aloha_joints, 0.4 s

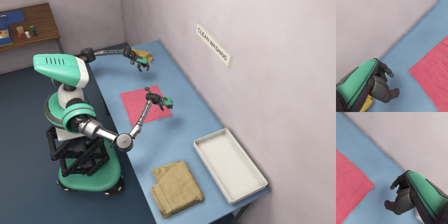R joints 82 52 -61 99 58 -73 35, 619 -210 962, 5 1 -100, 99 14 5, 20, tips 15 23 124, 15 71 126, 7 43 74, -10 41 66, -22 39 59. L joints 81 52 -59 97 60 -72 31, 623 218 959, 4 -1 -100, -98 17 -4, 20, tips 15 -23 124, 16 -71 126, 6 -43 75, -10 -41 66, -22 -39 59. Torso joints 201. Base. Camera 124 -1248 2320, 28 57 -77, 91 -42 2
[1.410, 0.905, -1.037, 1.696, 1.040, -1.256, 0.542, 0.20, 0.015, -0.023, 0.124, 0.016, -0.071, 0.126, 0.006, -0.043, 0.075, -0.010, -0.041, 0.066, -0.022, -0.039, 0.059, 1.433, 0.906, -1.069, 1.726, 1.018, -1.267, 0.613, 0.20, 0.015, 0.023, 0.124, 0.015, 0.071, 0.126, 0.007, 0.043, 0.074, -0.010, 0.041, 0.066, -0.022, 0.039, 0.059, 0.201, 0.000, 0.000, 0.000]

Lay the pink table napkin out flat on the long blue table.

[1.401, 0.785, -1.104, 1.586, 0.942, -1.214, 0.613, 0.21, 0.015, -0.023, 0.124, 0.015, -0.071, 0.126, 0.006, -0.043, 0.075, -0.010, -0.041, 0.066, -0.021, -0.040, 0.059, 1.402, 0.800, -1.115, 1.654, 0.897, -1.257, 0.728, 0.21, 0.015, 0.022, 0.124, 0.015, 0.071, 0.126, 0.007, 0.044, 0.074, -0.010, 0.041, 0.066, -0.021, 0.039, 0.060, 0.202, 0.000, 0.000, 0.000]
